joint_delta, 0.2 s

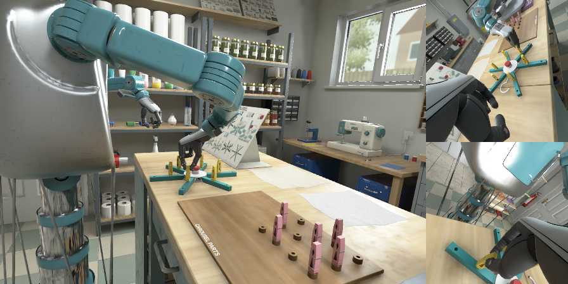R joints 70 46 -91 94 115 -70 -91, 355 -169 73, -4 5 -100, -61 79 6, 1, tips 16 35 124, 16 56 126, 6 45 63. L joints 52 60 -61 126 70 -59 0, 377 164 153, 0 0 -100, -50 87 0, 6, tips 17 -31 107, 18 -62 108, 6 -44 74. Torso joints 434. Base. Camera -95 -855 316, 62 76 -19, 78 -62 5

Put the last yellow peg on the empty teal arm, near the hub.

R496496493491499506492499t502516494i503482493m500500500 L500499500498500500500501t500500500i500500500m500500500 B500500500
